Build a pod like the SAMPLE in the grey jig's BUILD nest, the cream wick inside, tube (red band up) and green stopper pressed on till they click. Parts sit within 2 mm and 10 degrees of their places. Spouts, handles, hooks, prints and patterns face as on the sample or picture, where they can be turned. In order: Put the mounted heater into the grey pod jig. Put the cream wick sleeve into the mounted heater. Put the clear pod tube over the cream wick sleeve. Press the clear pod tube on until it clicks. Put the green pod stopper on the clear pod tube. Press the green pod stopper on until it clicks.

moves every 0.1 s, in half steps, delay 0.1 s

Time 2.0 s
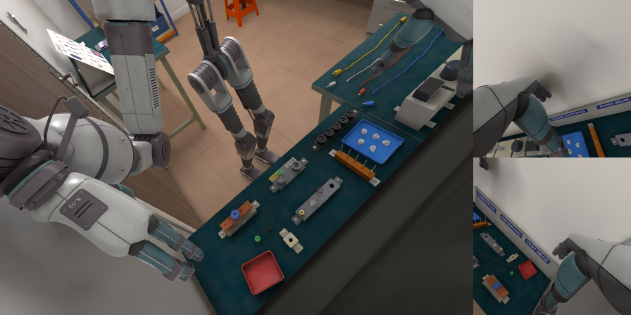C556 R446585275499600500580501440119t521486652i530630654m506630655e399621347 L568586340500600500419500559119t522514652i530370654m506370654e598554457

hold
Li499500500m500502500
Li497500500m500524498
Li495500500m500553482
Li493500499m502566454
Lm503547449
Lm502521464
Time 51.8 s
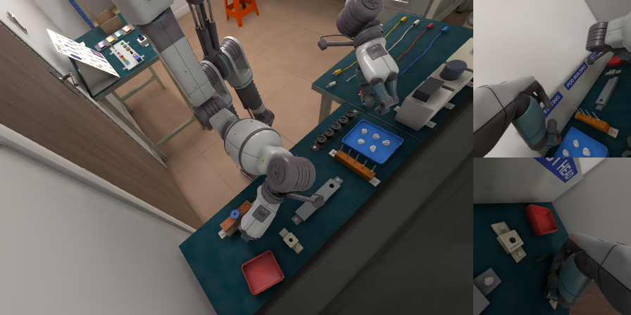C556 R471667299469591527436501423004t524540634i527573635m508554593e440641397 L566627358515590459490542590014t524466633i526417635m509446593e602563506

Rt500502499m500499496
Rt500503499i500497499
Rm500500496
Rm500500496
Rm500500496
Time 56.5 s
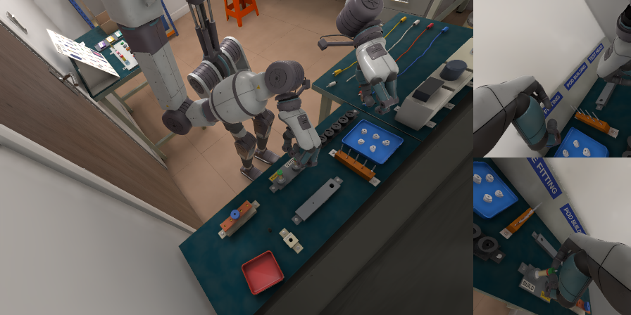C556 R508651338465591479553501415003t524540633i527572635m509555584e410642398 L566627358515590460490542590014t524466633i526417635m509446593e602563506

hold
hold
Rt500502500i500498499
Rt500501500i500499500
Rt500499500i500501500
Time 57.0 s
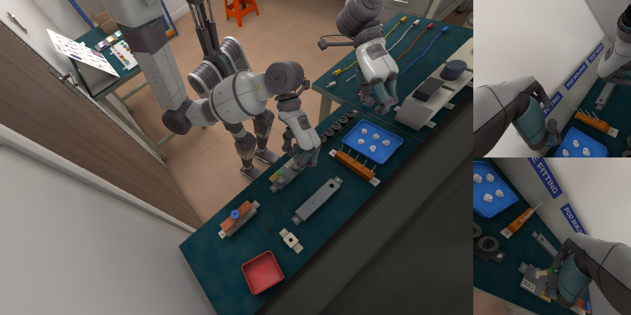C556 R508651338465591479553501415003t524540634i527573636m509555584e410641398 L566627358515590459490542590014t524466633i526417635m509446593e602563506

hold
Rt500499500i500501500
Rt500499500i500501500
Rt500497500i499503500
hold
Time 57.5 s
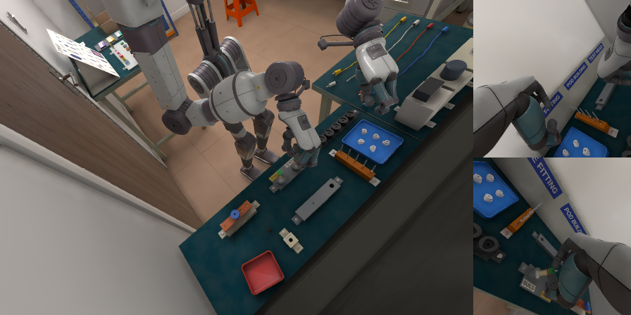C556 R508651338465591479553501415006t524538634i527574636m509555584e410641398 L566627358515590459490542590014t524466633i526417635m509446593e602563506

Ri499504500m500500502
Rt500501500m500500505
Rt500502500m500500506
Rm500500505
Rm500500503
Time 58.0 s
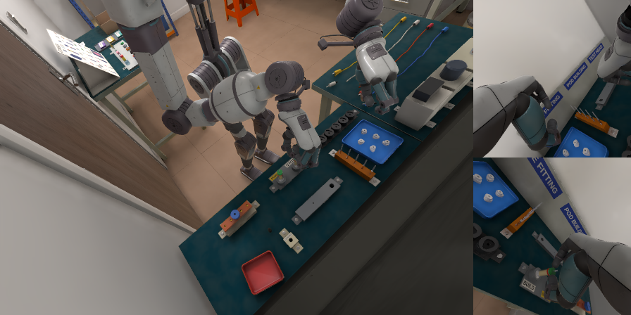C556 R508651338465591479553501415009t524537633i526579636m509554590e410641398 L566627358515590459490542590014t524466633i526417635m509446593e602563506

Rm500500502
hold
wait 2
R500498500502500493500e487498494
R500496500505500485500e475494490
R497492499511500473500e457492492
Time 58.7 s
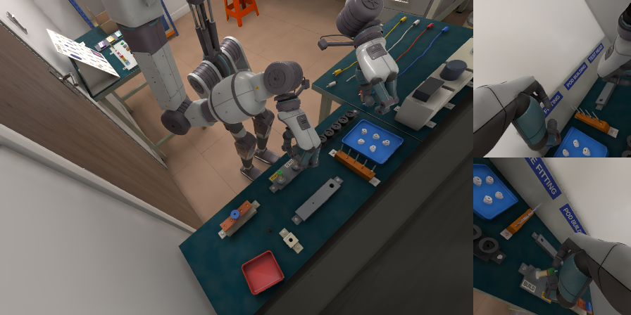C556 R508651338468593480553500415008t524538633i526579636m509554592e409641397 L566627358515590459490542590014t524466633i526417635m509446593e602563506

R497488499514500463500e445490501
R494490502516500460500e441490515
R497488499514498463500e447490523
R498492501511498473500
R498494501507500483500
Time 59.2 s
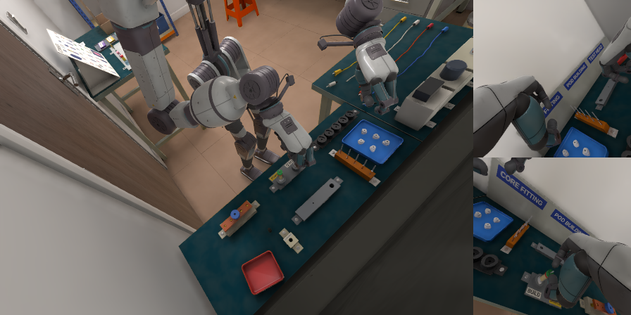C556 R509649339498600492553495416008t524538633i526579636m509554592e396639399 L566627358515590459490542590014t524466633i526417635m509446593e602563506

hold
R500502500501500497500
hold
hold
Rt500501500i500497500
Rt500504500i501494500
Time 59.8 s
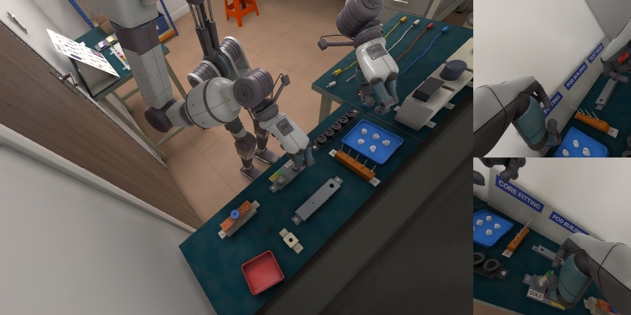C556 R509648339503600495553494415008t524538633i526579636m509554592e393638401 L566627358515590459490542590014t524466633i526417635m509446593e602563506

hold
Rt500504500i501494500
Rt500503500
Rt500503500
Rt500503500
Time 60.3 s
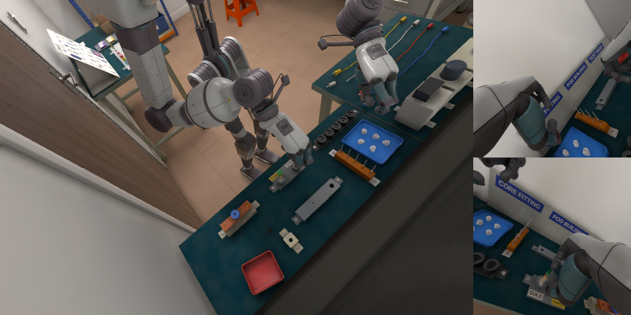C556 R509648339503600494553493415000t524543634i527571636m509554592e393638401 L566627358515590459490542590014t524466633i526417635m509446593e602563506

Rt500501499i500498499m500500499
Rt500502500i500500499m500500501
Rt500501500
Ri500501500m500500501
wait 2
R500504500
R500510500
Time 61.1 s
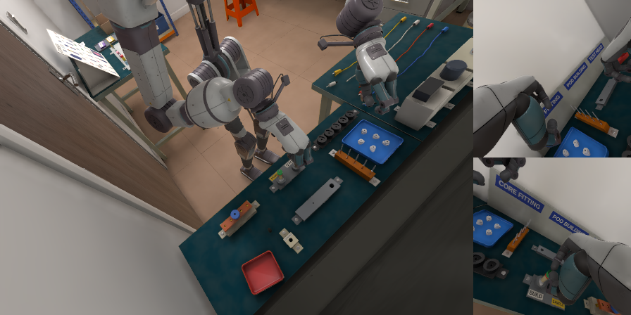C556 R509649339503600494553493415000t524546633i527570635m509554593e393638401 L566627358515590459490542590014t524466633i526417635m509446593e602563506

R500512500
R500512500
R500518500
R500520500
R500524500t500498501
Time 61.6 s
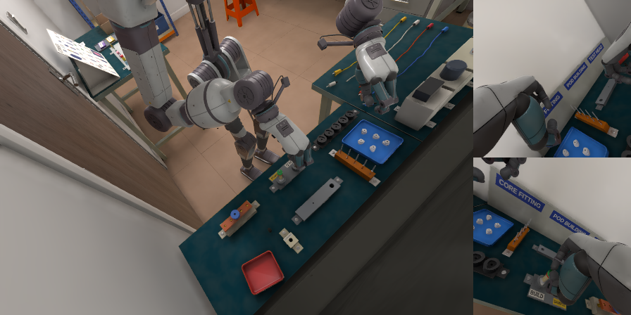C556 R509650339504600494553493415000t524547632i527570634m509554593e392638402 L566627358515590459490542590014t524466633i526417635m509446593e602563506

R499526498t500500501i500499501m500500498
Rm500499496
hold
Rm500500496
hold
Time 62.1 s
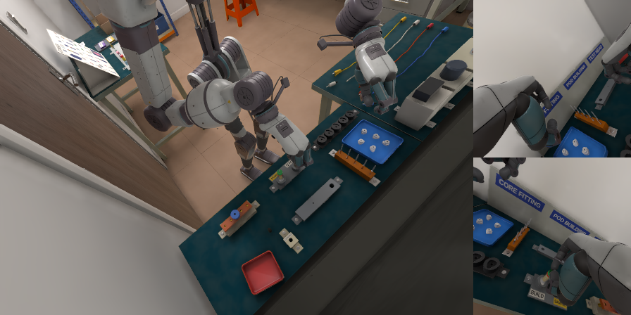C556 R509650339504600494553493415000t524546631i528570633m509554589e392638402 L566627358515590459490542590014t524466633i526417635m509446593e602563506

hold
R500518500t500499502i499501502m500500499
R500512500t500491504i498508502m500500502
R499508498t500485503i497516502m500499504
R499504498t500482503i497517502m500499504
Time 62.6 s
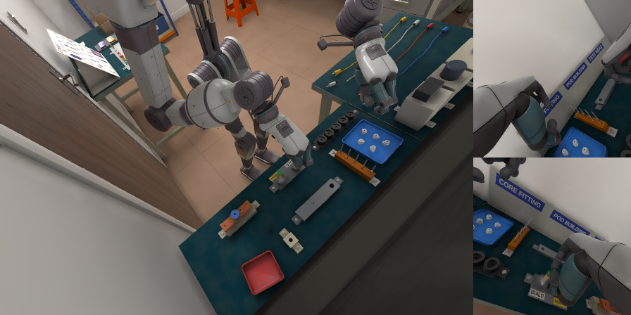C556 R509650339504600494553493415000t524545631i527573634m509554588e392638402 L566627358515590459490542590014t524466633i526417635m509446593e602563506

R500502500t501482503i499512500m500501504
Rt501486503i499505500
Rt501489502
Rt500496501
Rt500502500
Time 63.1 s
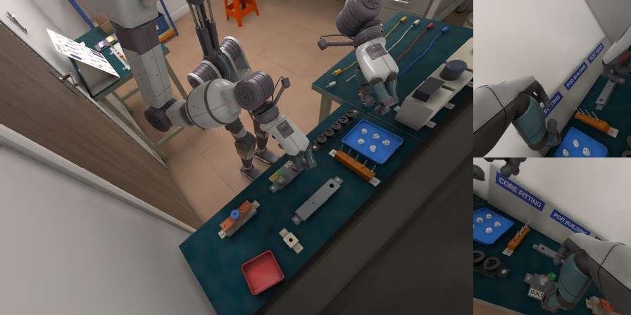C556 R509651339503600494553494415028t524523634i525589635m509555593e392638402 L566627358515590459490542590014t524466633i526417635m509446593e602563506

R500498500t500504500
R500486500
R497472499
R493452487t500501500
R485436471
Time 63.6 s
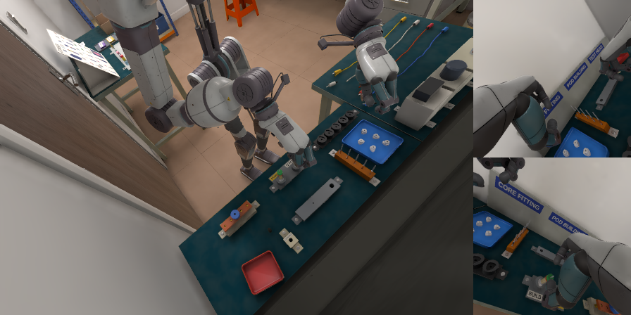C556 R509644338504600494553493415024t524527634i525589635m509555593e394639400 L566627358515590459490542590014t524466633i526417635m509446593e602563506

R475428447e508494438
R468432429
R467442427
R472454440
R480466461
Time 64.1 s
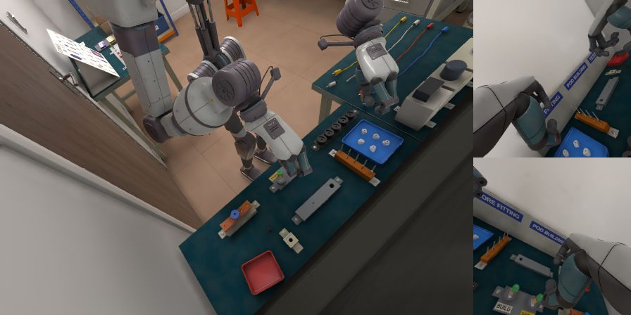C556 R502629323504600495553494415024t524528634i525589635m509555593e396637386 L566627357515590459490542590014t524466633i526417635m509446593e602562506

R487478475498500501500
R494490489
R499498496
hold
hold
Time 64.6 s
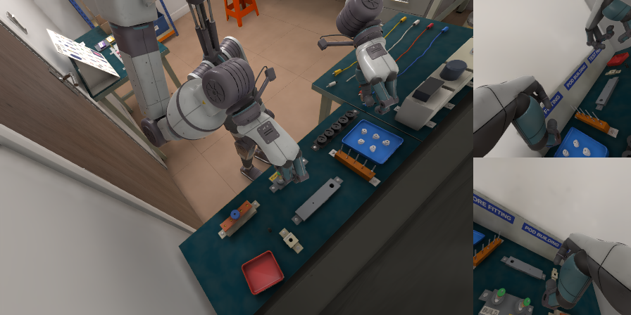C556 R500625319504600494553493416024t524528634i525589635m509555593e396635381 L566627358515590459490542590014t524466633i526417635m509446593e602563506

hold
hold
hold
hold
hold
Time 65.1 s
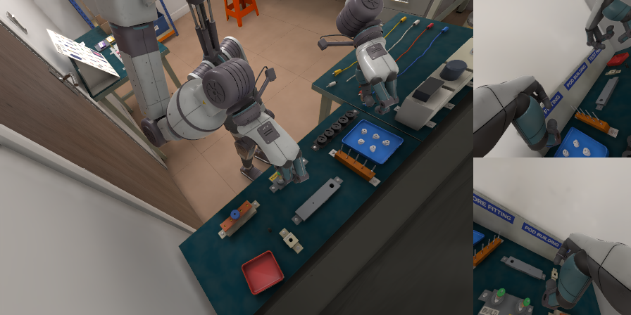C556 R500625319503600494553493415024t524528634i525589635m509555593e396635381 L566627358515590459490542590014t524466633i526417635m509446593e602563506

hold
hold
hold
hold
hold
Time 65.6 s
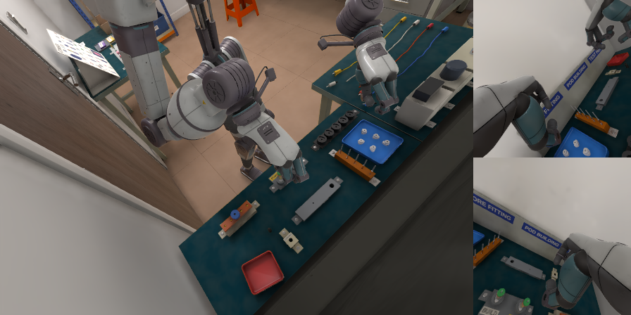C556 R500625319503600494553493415024t524528634i525589635m509555593e396635381 L566627358515590459490542590014t524466633i526417635m509446593e602563506

done
